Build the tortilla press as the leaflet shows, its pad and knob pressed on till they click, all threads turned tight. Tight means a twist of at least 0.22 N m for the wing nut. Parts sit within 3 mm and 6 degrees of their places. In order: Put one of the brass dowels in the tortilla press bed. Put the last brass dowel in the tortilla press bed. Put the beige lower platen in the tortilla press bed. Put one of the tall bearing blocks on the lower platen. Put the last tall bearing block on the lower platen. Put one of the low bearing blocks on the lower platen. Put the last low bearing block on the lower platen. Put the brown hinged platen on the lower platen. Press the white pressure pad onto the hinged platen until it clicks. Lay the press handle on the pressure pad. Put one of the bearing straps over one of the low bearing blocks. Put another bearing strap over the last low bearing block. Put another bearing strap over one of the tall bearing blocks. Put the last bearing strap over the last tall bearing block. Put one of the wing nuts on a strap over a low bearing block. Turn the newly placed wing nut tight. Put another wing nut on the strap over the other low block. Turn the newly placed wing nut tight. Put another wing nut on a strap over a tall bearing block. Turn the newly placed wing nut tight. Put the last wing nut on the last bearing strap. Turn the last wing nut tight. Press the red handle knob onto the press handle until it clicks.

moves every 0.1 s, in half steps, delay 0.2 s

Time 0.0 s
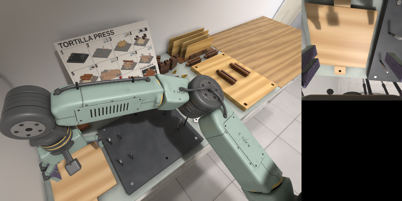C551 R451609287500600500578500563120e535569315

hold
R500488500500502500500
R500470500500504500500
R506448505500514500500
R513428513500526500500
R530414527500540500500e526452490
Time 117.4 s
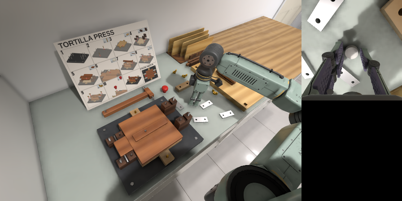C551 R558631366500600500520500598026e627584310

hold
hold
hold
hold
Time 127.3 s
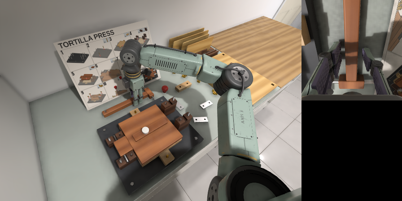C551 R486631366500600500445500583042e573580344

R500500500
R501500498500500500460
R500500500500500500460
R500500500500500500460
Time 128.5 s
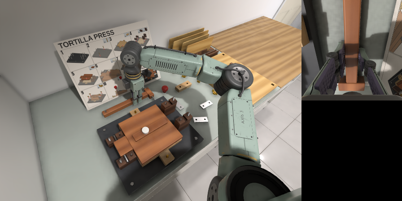C551 R486631366500600500445500583023e573580344

R501460498
R503434493
R510414485e500458487
R519400469e511448480
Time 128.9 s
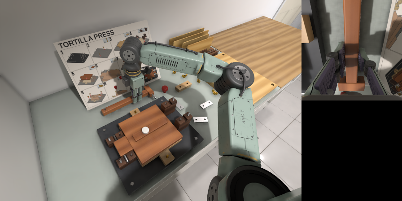C551 R486624365500600500445500583023e573577343

R530398453e526448474
R544410433e539454470
R552428419e552464467
R560454410e560476466
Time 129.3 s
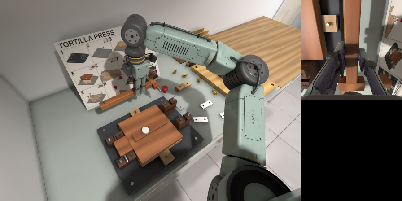C551 R493603355500600501445499583023e578566338

R565476403e566488466
R561494405e565496467
R557504410e559502471
R544522433e546512481
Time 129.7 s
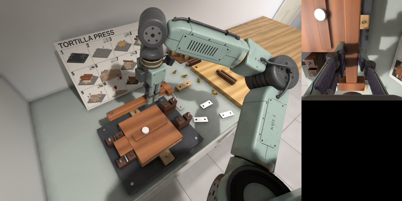C551 R506596335500600501445499583023e592563330

R530536457e534518489
R515540478
R503530493
R500516500
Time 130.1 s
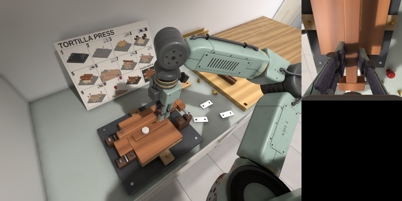C551 R513603325500600500445500583023e600566327

R500506500
hold
hold
R500500500
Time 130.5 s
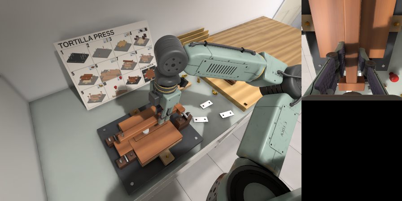C551 R513605325500600500445500583023e600567328

R500502500499500502500
R500506500
R500506500
R498508499
R498508499
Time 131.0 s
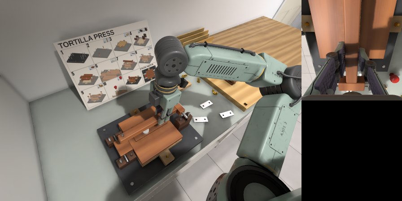C551 R513606325500600500445500583023e601568328

R500508500
R500508500
R500510500
R500510500
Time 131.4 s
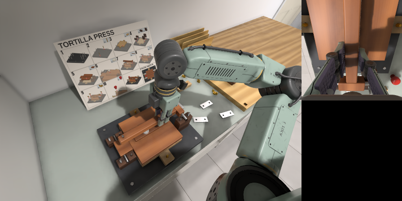C551 R513608325500600500445500583023e601569328

R500510500
R500510500
R500506500
hold
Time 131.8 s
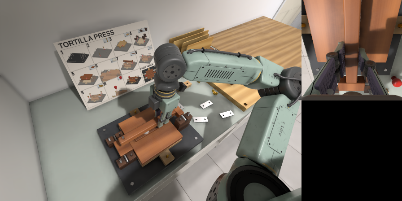C551 R513610325500600500445500583023e601570329

hold
R500502500500500500512
hold
hold
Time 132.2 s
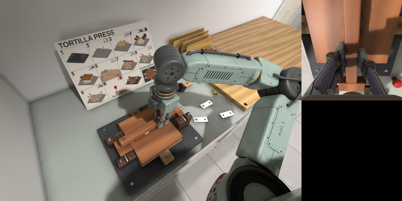C551 R513611325500600500445500583024e601570329

hold
hold
hold
hold
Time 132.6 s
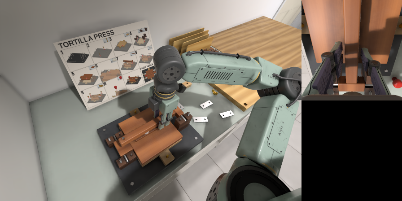C551 R513611325500600500445500583036e601570329

hold
R500482500e499488494
R502464501500502500503e499480492
R511446506500506500500e503476487
R523440513500512500511e513478480
R553454533500528500500e542490464
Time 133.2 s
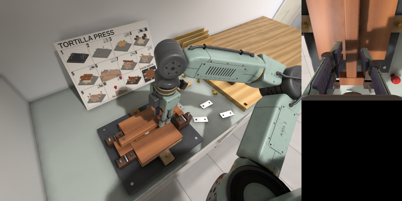C551 R514604325500600500446500584039e601567327

R582476548500544500515e564502449
R595494554500556500500e570508441
R597500558498564499520e567504436
R597502558498570499500e557500436
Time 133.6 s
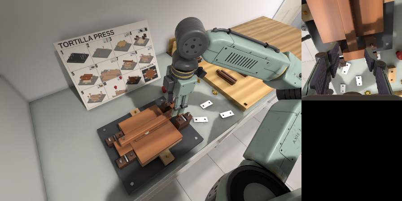C551 R529597334499600500474500597057e613567317

R597502558501574498518e549496436
R597508558501578498500e540496440
R596518557500578497500e534496445
R588534550500572497500e526500454
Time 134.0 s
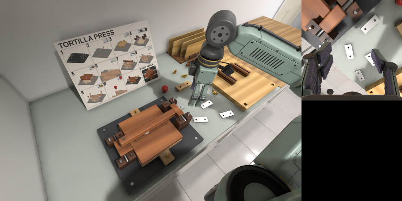C551 R551598347499600499530501595080e625567303

R584550549501570498500e526510462
R568564540501560498500e523518472
R550568530501548498500e518518481
R532568518501538498500e513516487
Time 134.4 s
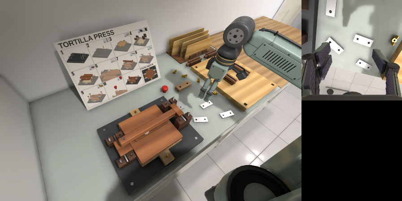C551 R568608357499600499573501569080e630569295

R517558511501526498500
R509544505501516498500
R503530503500510500500
R500516500
